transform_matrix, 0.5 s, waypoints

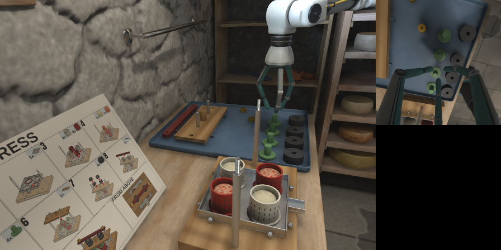R 418 -382 122, 0 0 -100, -94 35 0, 33, tips 0 -23 200, 20 12 199, -19 11 199. Base. Camera 432 450 453, 31 -85 -43, -95 -31 -6
matrix: -0.347 -0.938 -0.004 0.418 -0.938 0.347 0.004 -0.382 -0.002 0.005 -1.000 0.122; gripper: 0.033; thumb: 0.000 -0.023 0.200; index: 0.020 0.012 0.199; middle: -0.019 0.011 0.199
base: 0.000 0.000 0.000

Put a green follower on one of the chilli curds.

matrix: -0.391 -0.920 0.005 0.417 -0.920 0.391 -0.001 -0.414 -0.001 -0.005 -1.000 0.074; thumb: 0.000 -0.023 0.199
